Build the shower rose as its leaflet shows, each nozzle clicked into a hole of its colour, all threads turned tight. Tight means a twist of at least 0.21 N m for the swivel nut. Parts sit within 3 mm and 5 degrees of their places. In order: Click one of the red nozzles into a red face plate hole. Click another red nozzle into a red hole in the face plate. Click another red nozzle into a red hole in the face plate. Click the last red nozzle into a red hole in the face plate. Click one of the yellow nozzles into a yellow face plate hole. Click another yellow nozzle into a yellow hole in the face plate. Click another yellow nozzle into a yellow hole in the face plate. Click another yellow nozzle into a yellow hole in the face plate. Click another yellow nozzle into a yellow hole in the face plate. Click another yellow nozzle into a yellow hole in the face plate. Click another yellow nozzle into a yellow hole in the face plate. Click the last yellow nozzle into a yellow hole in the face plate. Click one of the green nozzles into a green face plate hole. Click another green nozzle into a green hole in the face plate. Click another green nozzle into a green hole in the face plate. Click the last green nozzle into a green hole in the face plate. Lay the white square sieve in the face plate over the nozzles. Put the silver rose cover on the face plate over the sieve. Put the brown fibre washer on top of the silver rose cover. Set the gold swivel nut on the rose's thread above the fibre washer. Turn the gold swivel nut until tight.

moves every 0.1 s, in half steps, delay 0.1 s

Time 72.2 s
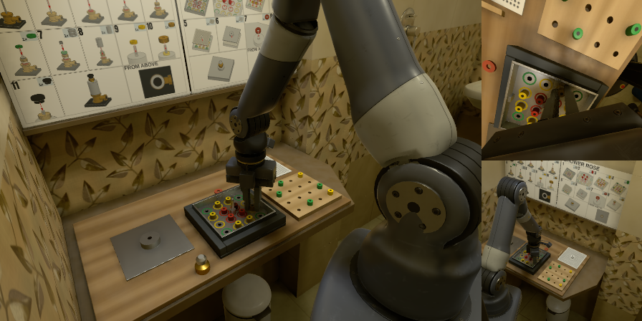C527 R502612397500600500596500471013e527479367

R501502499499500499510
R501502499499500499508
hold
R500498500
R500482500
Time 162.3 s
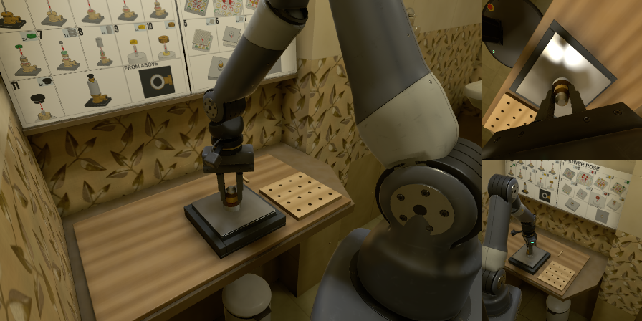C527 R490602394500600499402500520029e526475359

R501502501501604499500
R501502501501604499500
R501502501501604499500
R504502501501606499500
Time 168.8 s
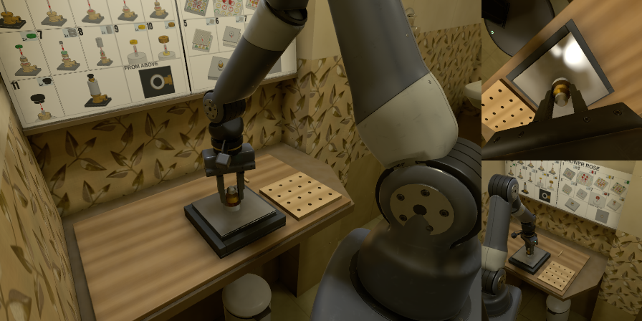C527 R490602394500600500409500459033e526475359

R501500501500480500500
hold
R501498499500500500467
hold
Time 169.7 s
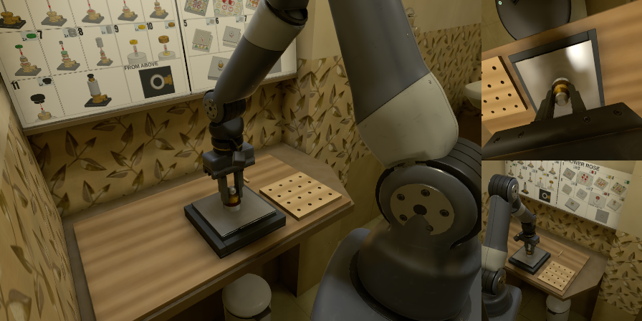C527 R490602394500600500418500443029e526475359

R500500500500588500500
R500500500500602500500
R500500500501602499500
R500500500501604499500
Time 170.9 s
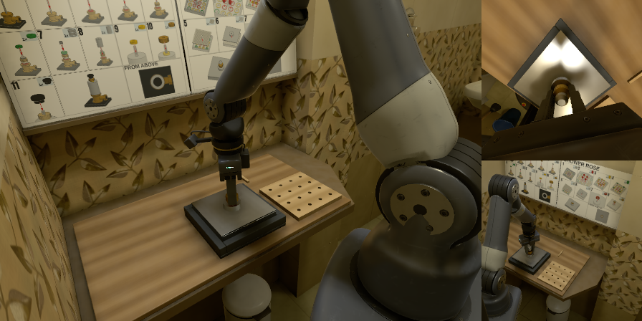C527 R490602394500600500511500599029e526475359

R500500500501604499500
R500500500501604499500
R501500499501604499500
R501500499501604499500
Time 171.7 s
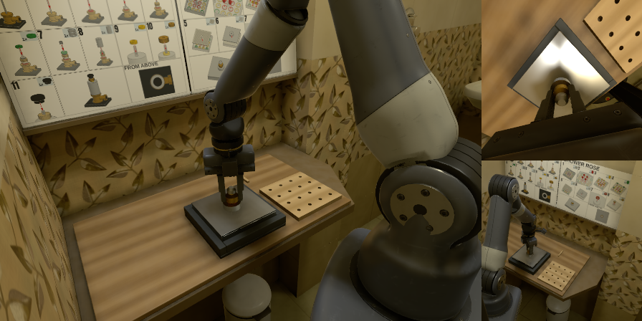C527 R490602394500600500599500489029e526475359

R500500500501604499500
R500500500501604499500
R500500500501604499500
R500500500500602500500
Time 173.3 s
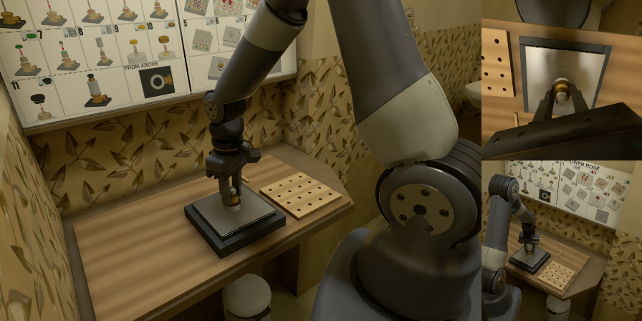C527 R490602394500600500444500417039e525476360

hold
R501498499500492500500
R501498501500456500500
R501500501500418500500
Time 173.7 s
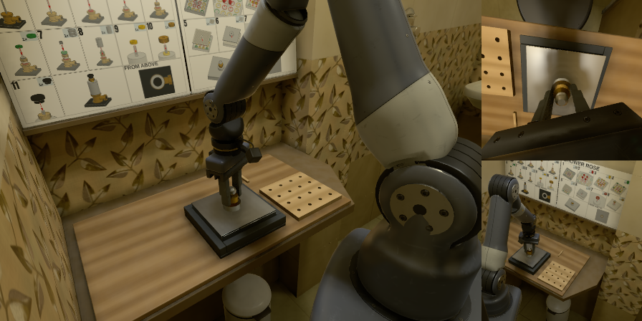C527 R490602394500600500457500410036e525475359

R501500499500402500500
R501500499499400501500
R501498499499396501500
R501500501500396500500
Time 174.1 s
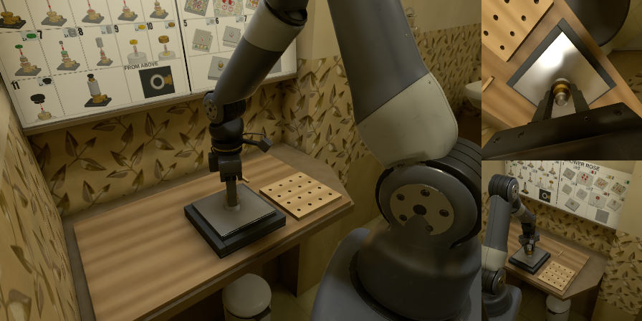C527 R490602394500600500531500405036e525475359

R500500500500396500500
R500500500499396501500
R503498500499398501500
R503498500500398500500
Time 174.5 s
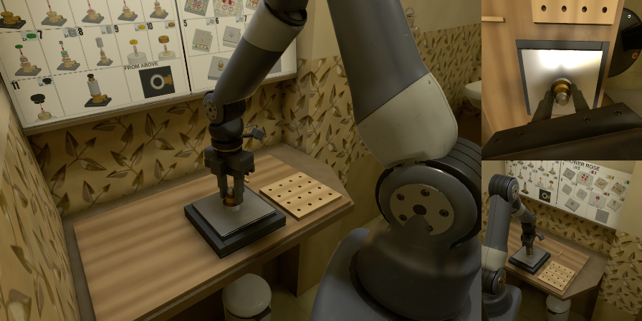C527 R490602394500600500589500454036e525476360

R501498499500398500500
R500500500500398500500
R500500500500396500500
R501500499499396501500
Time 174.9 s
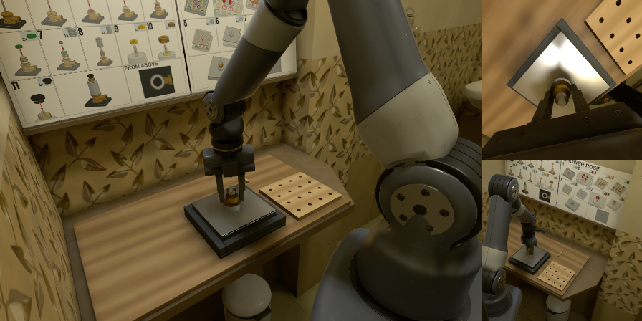C527 R490602394500600500595500530036e525476359

R503498500499398501500
R501498501500396500500
R500500500500398500500
R501500499500400500500
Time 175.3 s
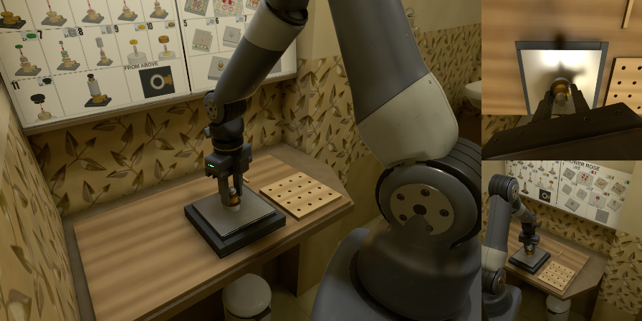C527 R490602394500600500547500588036e525476359

R503500500500398500500
R500498500500398500500
R500498500500398500500
R501500499500398500497
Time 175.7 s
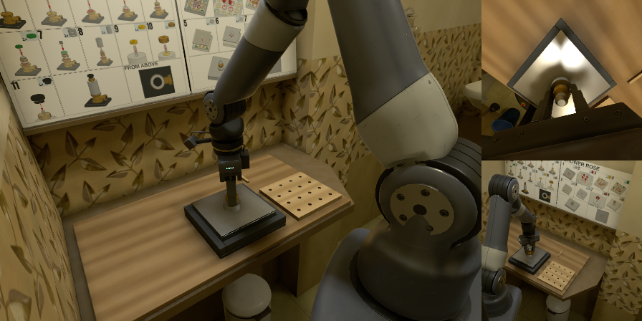C527 R490602394500600500472500596036e525475359

R503500500500398500500
R501500501499404501500
R501498501499440501500
R501498499500478500500
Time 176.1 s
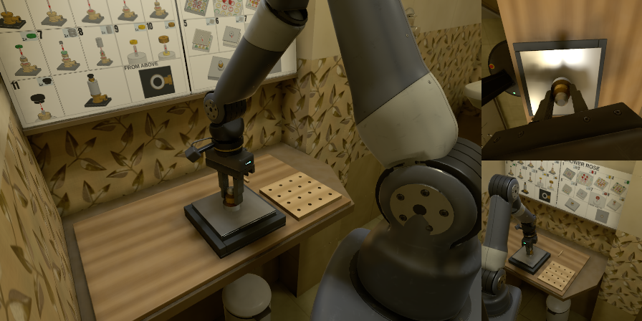C527 R490602394500600500420500560033e526476360

hold
R501500499500500500467
hold
hold
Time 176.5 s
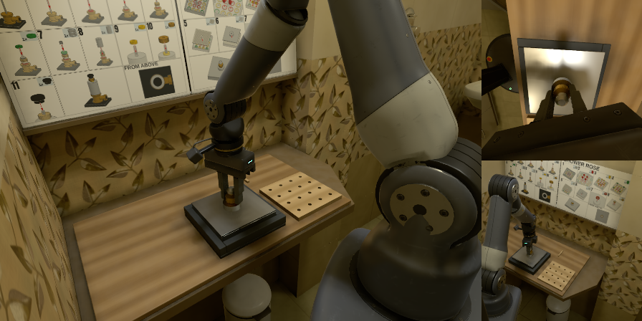C527 R490602394500600500419500559030e525475359

hold
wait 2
R501500501500546500500
R501500501500592500500
R501500501501608499500
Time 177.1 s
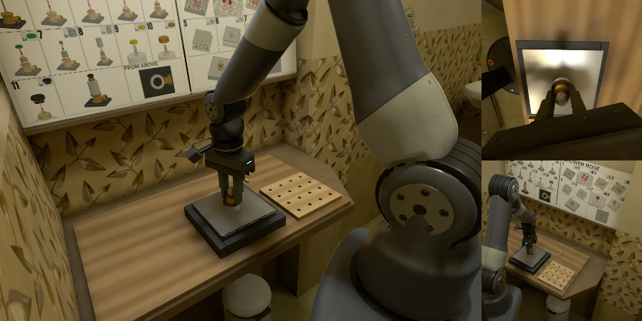C527 R490602394500600500435500576029e525475359

R501500501501610499500
R500500500500608500500
R500500500500608500500
R500500500500608500500
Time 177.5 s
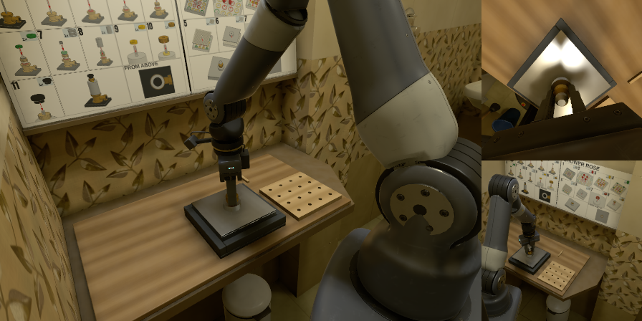C527 R490602394500600500511500599029e525476359

R501500501501610499500
R501500501501610499500
R501500501501610499500
R500500500501610499500
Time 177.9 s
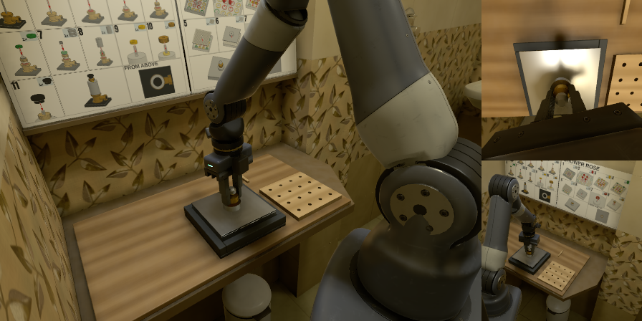C527 R490602394500600500581500559029e525476360

R500500500501608499500
R501500499501608499500
R501500499501610499500
R501500499501610499500
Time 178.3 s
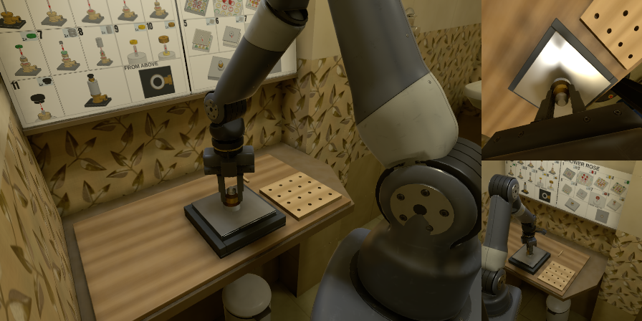C527 R490602394500600500598500481029e525475359

R500500500500610497500
R500500500499608499500
R501500501500604500500
R501500501500580500500
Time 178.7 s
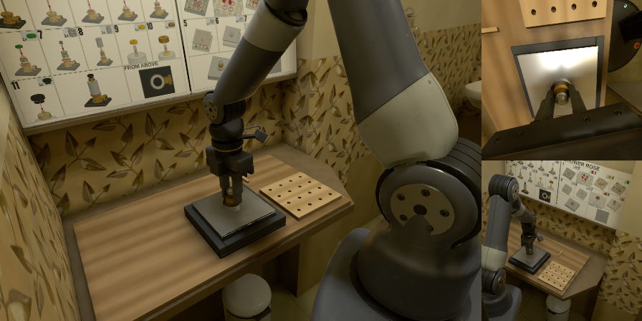C527 R490602394500600500554500416030e525475359

R500498500499550499500
R500498500500530500500
R500498500501520501500
hold
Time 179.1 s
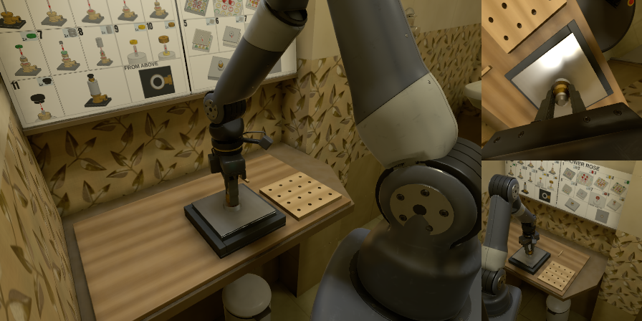C527 R490602394500600499524499403029e525476359

R500500500500506500500
hold
hold
R501500501500502500514
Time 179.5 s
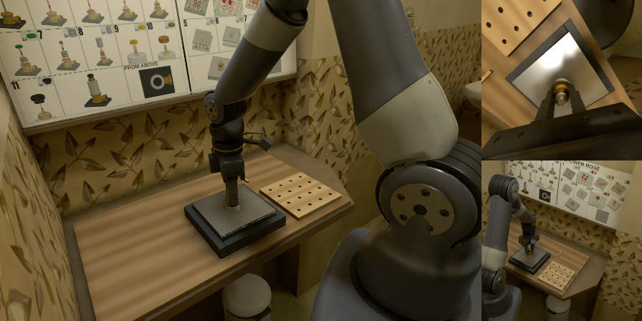C527 R490602394500600500521500402029e525476359

hold
hold
hold
R501480499500500500508
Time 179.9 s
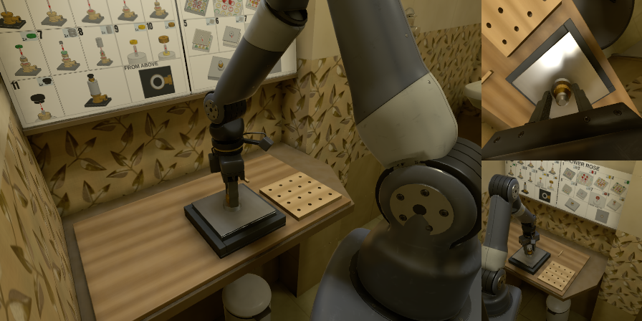C527 R490603394500600500520500402043e525476360

R500448500
R500420500500500500509
R500404500
R503422500
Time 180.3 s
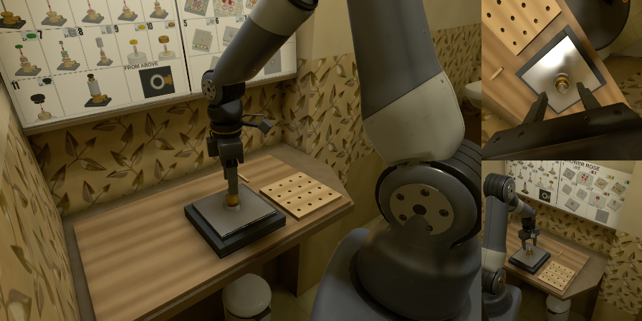C527 R490587394500600500520500402060e533470352

R503464500
hold
R500500500
hold
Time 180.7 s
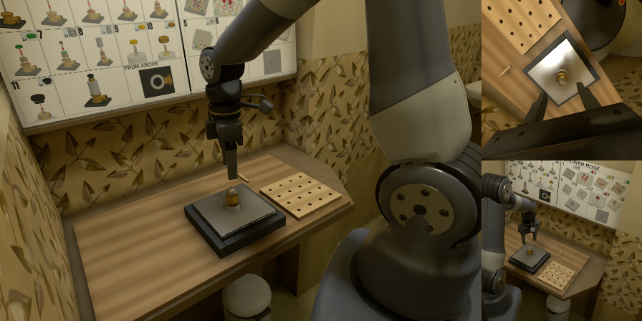C527 R490582394500600500520500402060e535469350

hold
hold
hold
hold
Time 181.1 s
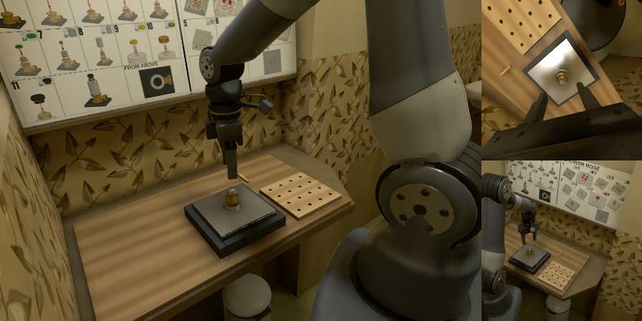C527 R490582394500600500520500402060e535468350

hold
hold
hold
hold
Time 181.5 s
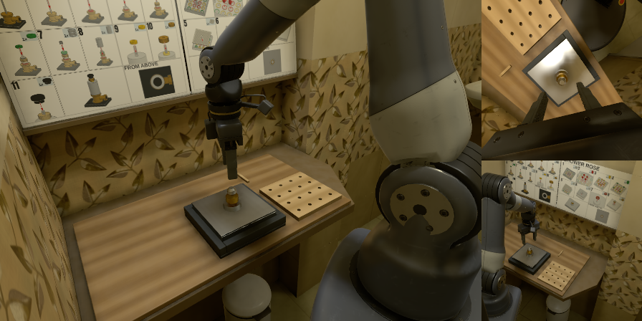C527 R490582394500600500520500402060e535468350

done
